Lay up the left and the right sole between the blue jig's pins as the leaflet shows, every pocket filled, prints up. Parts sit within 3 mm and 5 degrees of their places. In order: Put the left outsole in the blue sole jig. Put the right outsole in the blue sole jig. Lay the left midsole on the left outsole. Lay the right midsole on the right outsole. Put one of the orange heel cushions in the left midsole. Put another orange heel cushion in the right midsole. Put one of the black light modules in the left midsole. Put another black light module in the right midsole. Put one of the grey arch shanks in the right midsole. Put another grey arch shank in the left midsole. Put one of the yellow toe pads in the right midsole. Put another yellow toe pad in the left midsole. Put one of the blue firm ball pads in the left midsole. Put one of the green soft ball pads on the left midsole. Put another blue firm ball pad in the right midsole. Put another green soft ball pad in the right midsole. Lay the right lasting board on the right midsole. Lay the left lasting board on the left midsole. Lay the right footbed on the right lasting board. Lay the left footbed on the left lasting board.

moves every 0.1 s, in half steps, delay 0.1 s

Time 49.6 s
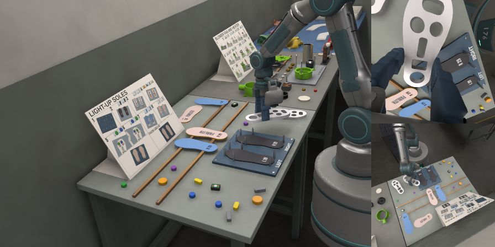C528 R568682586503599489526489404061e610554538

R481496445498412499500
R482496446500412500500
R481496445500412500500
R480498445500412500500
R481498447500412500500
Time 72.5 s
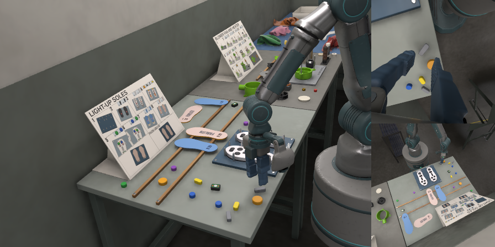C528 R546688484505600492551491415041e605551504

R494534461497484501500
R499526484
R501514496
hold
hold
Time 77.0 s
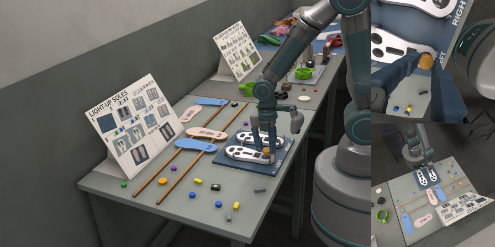C528 R563688532509599495587490451031e614549516

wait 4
R500500500
R497502499497500499500
R496506497496500497500
R499508498
R502508499
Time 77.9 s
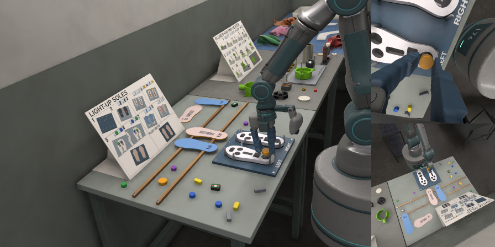C528 R562689532511599494586488451031e611550517

R503508501
R502508499
R502508499
R502508499
R503508501
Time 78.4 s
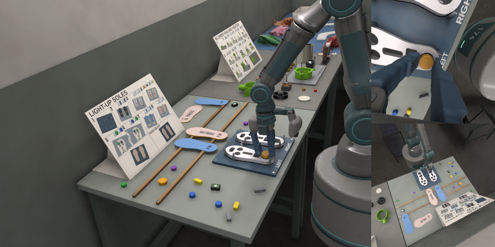C528 R562692532511599494586488451031e609551518

R503506501
R503502498
hold
hold
R503496498500500500508
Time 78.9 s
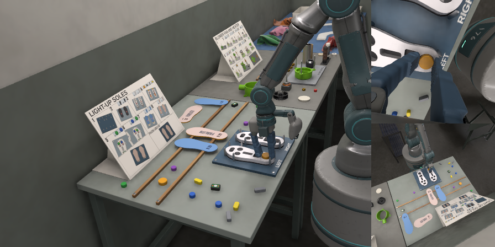C528 R563693532510599494586488451031e607551518

hold
R504496500
hold
hold
hold
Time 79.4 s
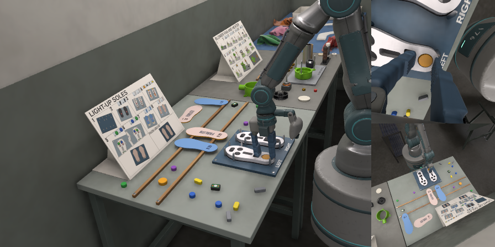C528 R563693532511599494586488451039e608551518

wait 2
R502472499
R496448497500498500500
R471446493501492502500
R438462491500484500500
R405478487500478500500
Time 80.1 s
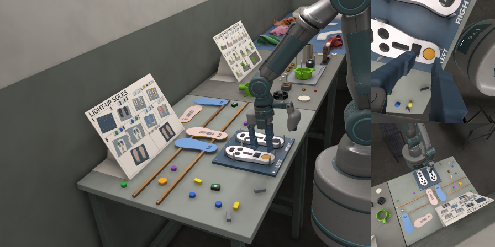C528 R556683531511599495589488457039e611550515

R382490481500472500500
R376494479501470502500
R374496479499470503500
R375496480499470502500
R374498480500470502500
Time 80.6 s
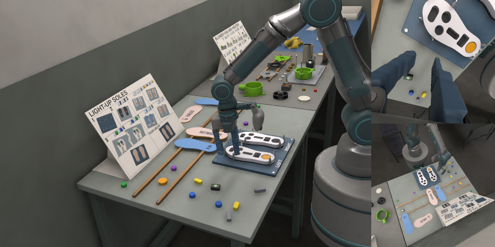C528 R526682526512599497597488480039e593556516

R375498479501470504500
R375498480500470504500
R375498481500470504500
R376500482500470504500
R379508483500470504500
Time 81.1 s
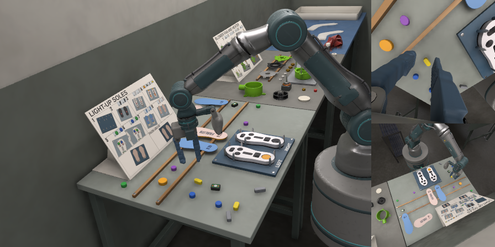C528 R491682521512599501599488509039e569570514

R387520485500472504500
R413538487499478504500
R443550491499486504500
R472544497
R491530502499498502500
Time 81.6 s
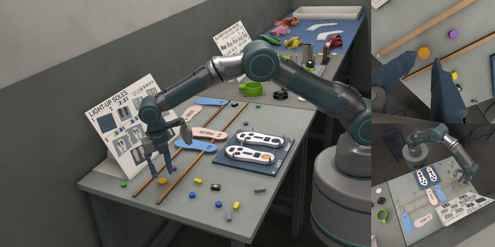C528 R467691517511599503595489528039e550590512

R501512502
R502502501
hold
hold
hold
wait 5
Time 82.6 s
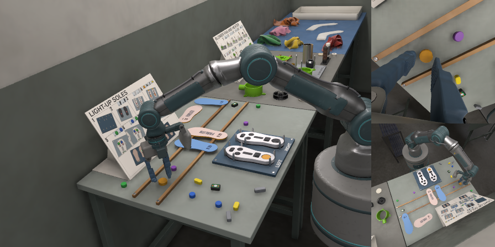C528 R466695517510599503595490529039e548593512

hold
R504496501
hold
R504496501
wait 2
R501504502
R498510506
R498516506
R499518502
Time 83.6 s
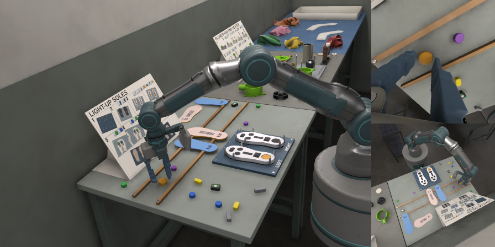C528 R466696518510599502595490529039e547594512

R502516501
R502512501
hold
hold
R502496499500500500490
